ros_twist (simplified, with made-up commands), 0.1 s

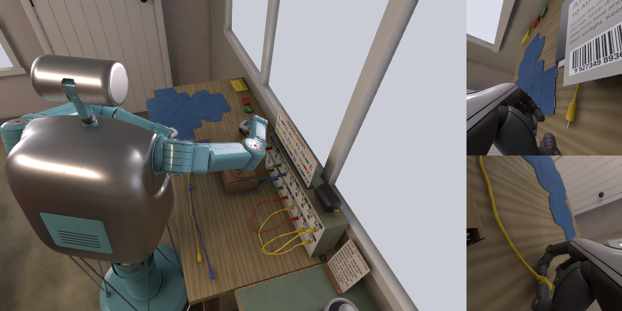R 639 -421 765, 28 -25 -93, 69 72 2, 0, tips 17 36 105, 26 56 107, 7 43 68. L 471 -42 802, 11 36 -92, -97 25 -2, 12, tips 18 -27 107, 17 -66 108, 6 -43 74. Base. Camera -482 -463 1800, 68 7 -73, 14 -99 3

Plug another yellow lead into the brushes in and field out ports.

right_twist: {linear: {x: -0.050, y: 0.055, z: -0.009}, angular: {x: -0.01, y: -0.01, z: -0.50}}
right_gripper: {position: 0.000}
right_thumb: {thumb_x: 0.000, thumb_y: -0.051, thumb_z: 0.024}
right_index: {index_x: -0.007, index_y: 0.033, index_z: 0.016}
right_middle: {middle_x: 0.000, middle_y: 0.000, middle_z: 0.000}
left_twist: {linear: {x: 0.000, y: 0.000, z: 0.000}, angular: {x: 0.00, y: 0.00, z: 0.00}}
left_gripper: {position: 0.012}
left_thumb: {thumb_x: 0.000, thumb_y: 0.000, thumb_z: 0.000}
left_index: {index_x: 0.000, index_y: 0.000, index_z: 0.000}
left_middle: {middle_x: 0.000, middle_y: 0.000, middle_z: 0.000}
cmd_vel: {linear: {x: 0.000, y: 0.000}, angular: {z: 0.00}}
